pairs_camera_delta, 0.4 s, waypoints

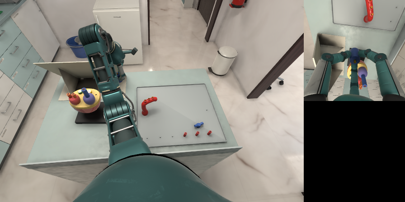R -159 -120 679, 1 58 81, -33 77 -55, 21, tips 0 -18 151, 17 10 152, -16 10 152. Base. Head -5 54. Camera 1602, 0 -58 -81

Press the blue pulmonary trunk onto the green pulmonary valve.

position x=-129 y=+21 z=+0 rotation rx=-0.7 ry=-16.9 rz=-22.5 grip=-15 thumb thumb_x=+0 thumb_y=+23 thumb_z=-13 index index_x=-31 index_y=-17 index_z=-22 middle middle_x=+31 middle_y=-17 middle_z=-23 | base forward=+0 left=+0 turn_left=+0.0 | head pan=+0.1 tilt=+0.0
